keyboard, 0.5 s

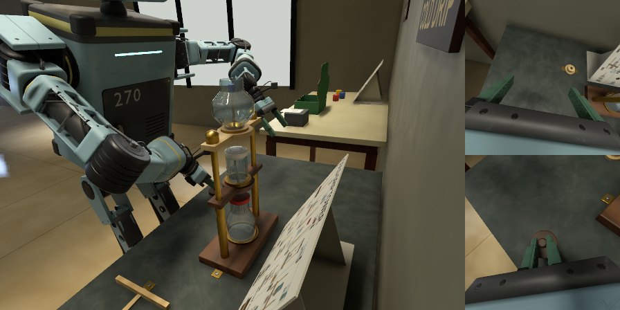R -98 470 823, 56 77 29, 46 0 -89, 16. L 153 295 920, 56 76 -33, -52 0 -86, 110. Base. Camera 519, -3 39 92, 100 7 0

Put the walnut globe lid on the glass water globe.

R> d9 r102 s27 e3 x16
